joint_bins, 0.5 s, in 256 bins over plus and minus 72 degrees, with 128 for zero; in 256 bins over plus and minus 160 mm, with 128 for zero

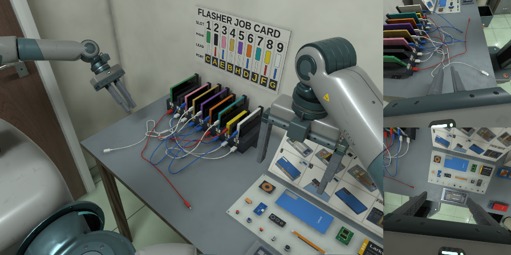R joints 91 57 -61 118 -75 116 -115, 490 -324 287, 0 0 -100, 0 -100 0, 128. L joints 97 70 -109 96 131 -59 -73, 578 349 110, 7 -66 -75, -99 -11 0, 24. Torso joints 657. Base. Camera 39 -425 756, 59 50 -64, 64 -77 -1

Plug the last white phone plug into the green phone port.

128 128 128 128 128 128 128 255 124 117 129 114 134 102 95 47 127 128 128 128
